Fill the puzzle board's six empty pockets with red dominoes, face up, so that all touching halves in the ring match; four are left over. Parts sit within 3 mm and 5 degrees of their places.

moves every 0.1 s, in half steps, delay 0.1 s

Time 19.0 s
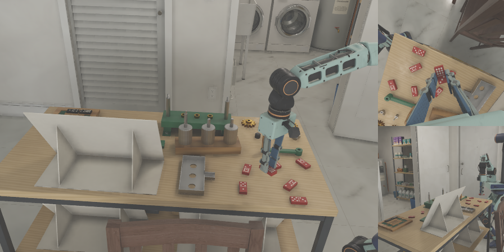C531 R567663468500600500424500435026e652578486

R501418501501442499500
R500436500500458500500
R500466500500476500500
R500490500
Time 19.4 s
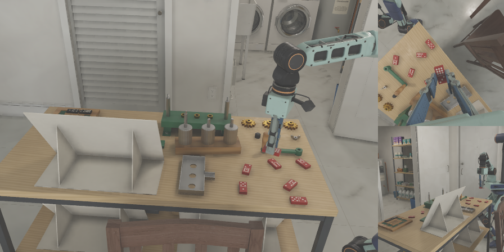C531 R567647468499600500455500411026e653576488

hold
hold
hold
B505498498
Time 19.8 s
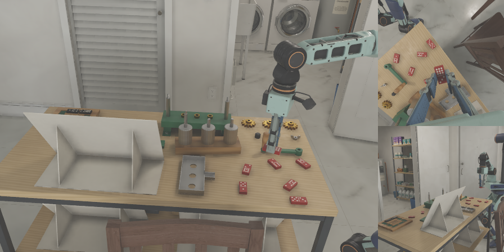C531 R567647468500600500456500410026e653576487

B514495495
B524490491
B534486488
B541483485
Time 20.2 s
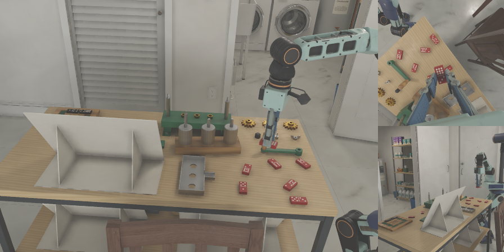C531 R566647479500600501454500411026e652576494

B548481482
B554478480
B559475478
B561474477
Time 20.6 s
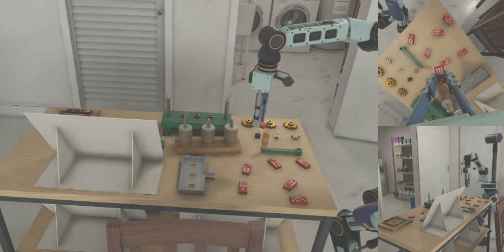C531 R563647511500600500449500414026e651576520

B561474477
B561475478
B558476479
B556477479
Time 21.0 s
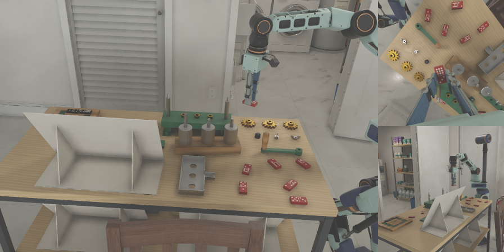C531 R563647552500600500443500418026e651576555

B550479481
B543482484
B535486487
B527489490
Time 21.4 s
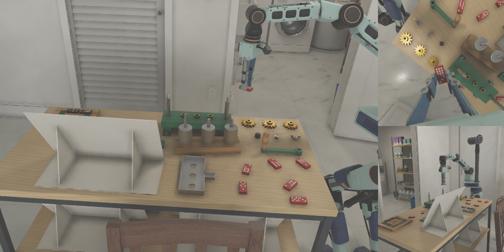C531 R564647583500600500439500421026e652576583

B518493493
B508497497
B505499502
B510498509
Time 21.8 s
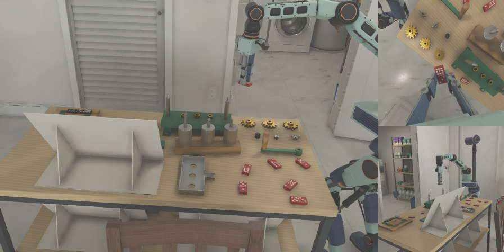C531 R565647593500600500438500422026e653576594

B520496516
B530494522
B539492528
B547491534
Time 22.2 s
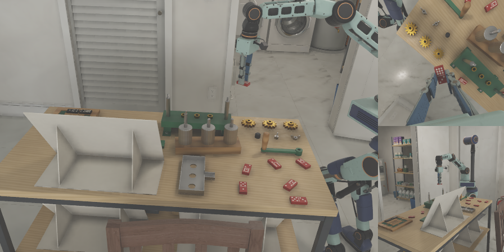C531 R562647594500600500442500419026e651576598

B552490539
B558490543
B562489546
B566489549
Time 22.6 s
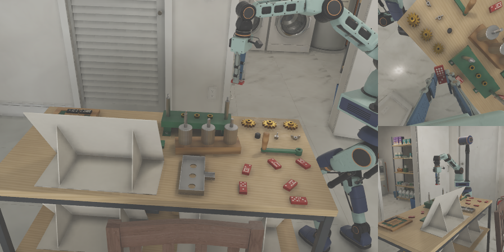C531 R556647597500600500452500412026e644576612

B567489551
B567489551
B567489550
B567489550
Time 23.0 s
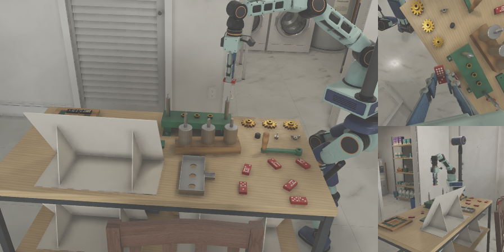C531 R548647600500600500466500406026e633576628

B563489548
B558489544
B551490539
B546492535
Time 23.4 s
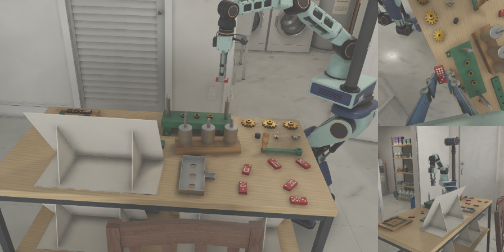C531 R540647601500600500480500402026e620576641

B539493529
B531494523
B521495516
B512498509
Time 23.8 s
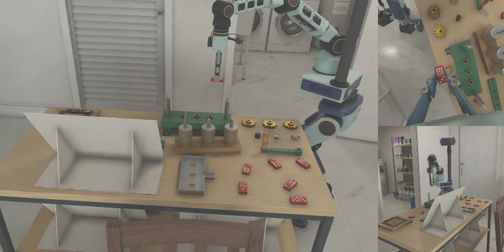C531 R535647602500600500488500401026e610576648

hold
B504501502
B510502504
B517503507
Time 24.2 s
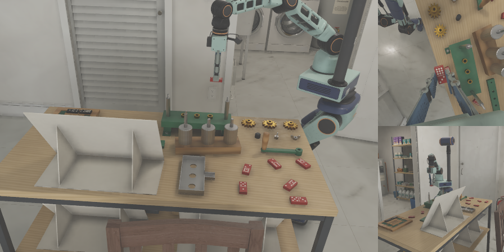C531 R534647601500600500489500401026e608576649

B523505510
B529507512
B535508515
B540509517
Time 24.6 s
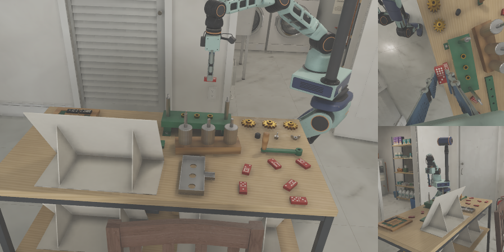C531 R526647601500600500492500400026e600576652

B545510519
B549512520
B553513522
B557514524
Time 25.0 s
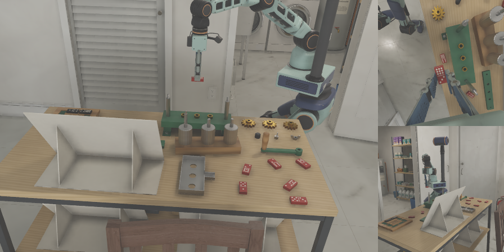C531 R511647601500600500498500400026e583576655

B561514526
B564515527
B565516528
B568517529
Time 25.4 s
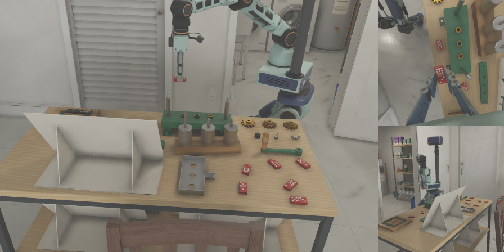C531 R492647599500600500506500400026e560576659

B570518530
B570517529
B571517530
B572518530
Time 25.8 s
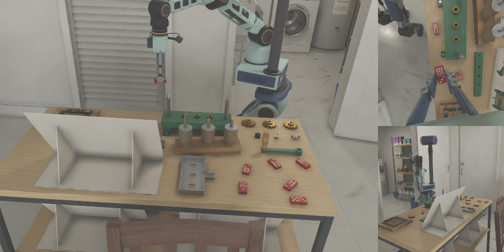C531 R470647595500600500515500401026e533576660

B571518530
B568517529
B568517530
B566516528
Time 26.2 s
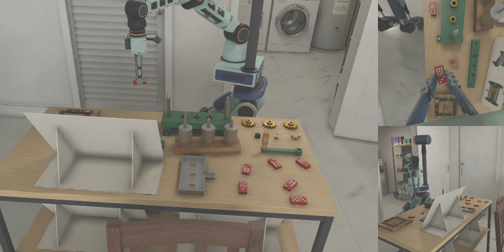C531 R449647589500600500524500403026e505576660

B563515526
B560514525
B556513524
B552513522
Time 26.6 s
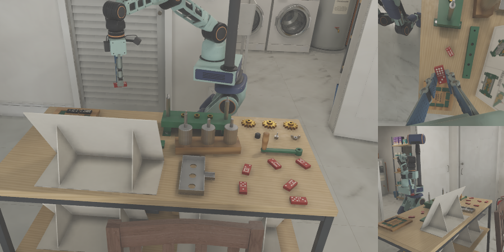C531 R430647582500600500532500405026e480576657

B547512520
B543510518
B538508516
B533507514
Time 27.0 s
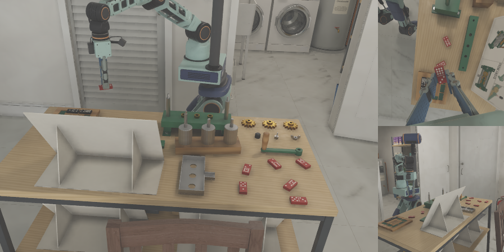C531 R417647576500600500537500407026e461576653

B527507512
B521505509
B515504506
B510502504
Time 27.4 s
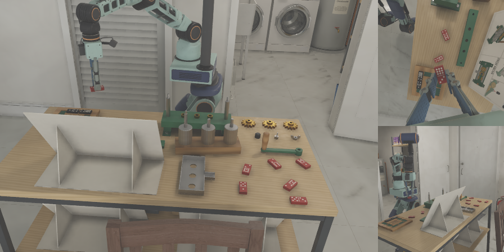C531 R409647572500600500540500408026e451576651

hold
hold
hold
hold
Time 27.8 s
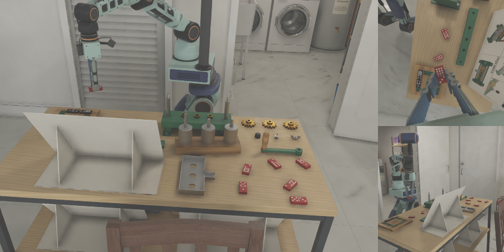C531 R409647571500600500541500409026e448576650

hold
R487520510500484500500
R475544520500464500500
R462564530501448499500
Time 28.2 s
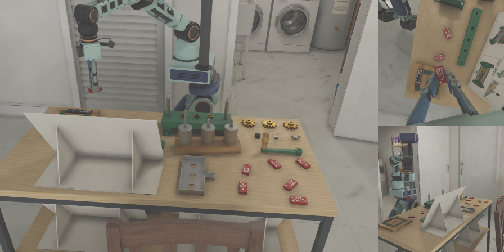C531 R407650573500600500548500412026e448576651

R457574536500436500500
R454580536500430500500
R452580537500428500500
R455580535500430500500
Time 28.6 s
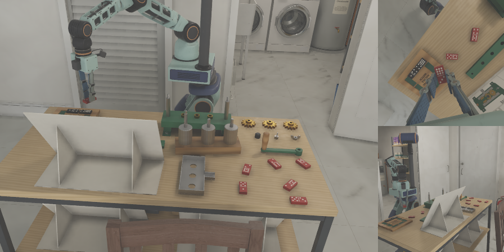C531 R397666580500600500583500445026e440580656

R458582535500432500500
R471572524500444500500
R482558516500458503500
R492532506500478503500
